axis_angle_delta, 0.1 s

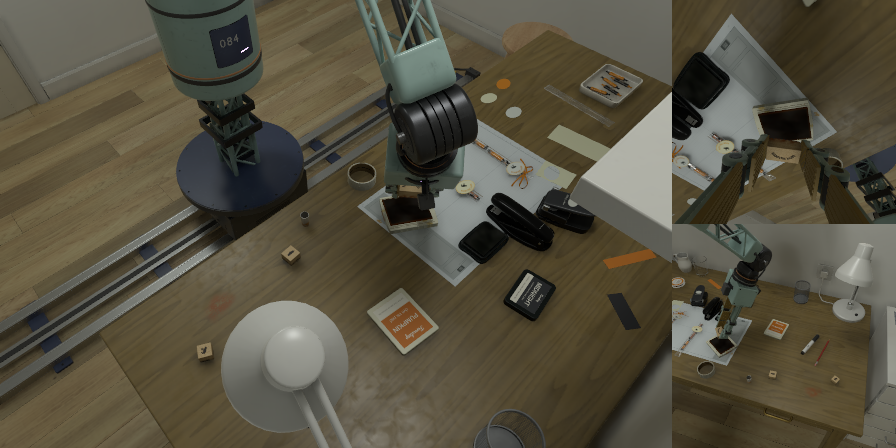R 862 -60 104, -30 34 -89, -76 -65 0, 48. Camera 1242 -595 833, -46 40 -80, 67 74 -1

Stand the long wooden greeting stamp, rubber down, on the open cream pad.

position: -0.1 0.0 -2.7; rotation: -0.07 -0.78 -0.62 0.1; gripper: 3.9
